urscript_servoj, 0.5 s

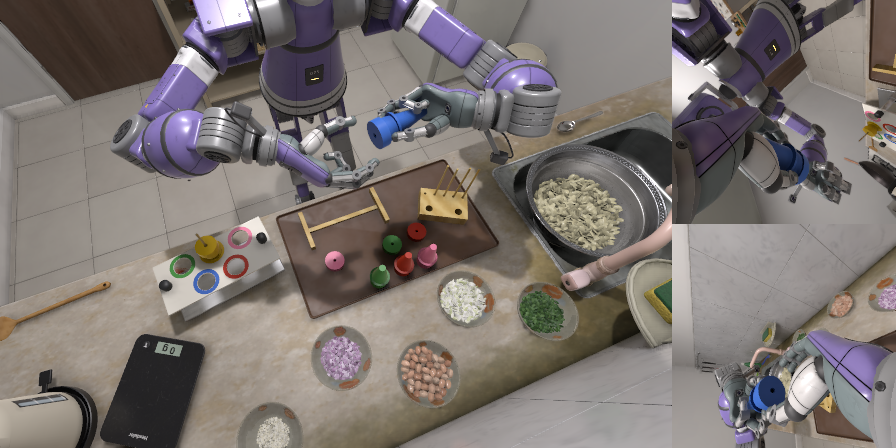R joints 78 53 -39 114 102 -49 97, 469 -44 397, -17 99 1, 87 15 -47, 62, tips 15 8 124, 24 85 126, 6 85 126, -10 41 66. L joints 90 33 -46 79 -33 90 19, 456 17 399, 11 -99 1, 96 10 24, 32, tips 15 -22 124, 24 -68 125, 8 -70 125, -10 -43 55. Torso joints 494. Base. Camera 806 -200 855, -42 13 -90, 34 94 -2
servoj([1.3651, 0.9240, -0.6838, 1.9979, 1.7771, -0.8515, 1.6967]) # right
rq_move(89) # right
set_thumb([0.015, 0.008, 0.124]) # right
set_index([0.024, 0.085, 0.126]) # right
set_middle([0.006, 0.085, 0.126]) # right
set_ring([-0.010, 0.041, 0.066]) # right
servoj([1.5733, 0.5739, -0.7943, 1.3852, -0.5715, 1.5765, 0.3255]) # left
rq_move(170) # left
set_thumb([0.015, -0.022, 0.124]) # left
set_index([0.024, -0.068, 0.125]) # left
set_middle([0.008, -0.070, 0.125]) # left
set_ring([-0.010, -0.043, 0.055]) # left
set_torso([0.494])
set_base([0.000, 0.000, 0.0000])

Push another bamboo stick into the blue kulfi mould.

servoj([1.3595, 0.9288, -0.6785, 1.9959, 1.7863, -0.8512, 1.6871]) # right
rq_move(88) # right
set_index([0.024, 0.086, 0.126]) # right
set_middle([0.006, 0.086, 0.126]) # right
servoj([1.5757, 0.5689, -0.7971, 1.3847, -0.5745, 1.5726, 0.3273]) # left
rq_move(211) # left
set_thumb([0.021, -0.063, 0.107]) # left
set_index([0.021, -0.048, 0.118]) # left
set_middle([0.005, -0.050, 0.116]) # left
set_base([-0.007, 0.047, 0.0000])
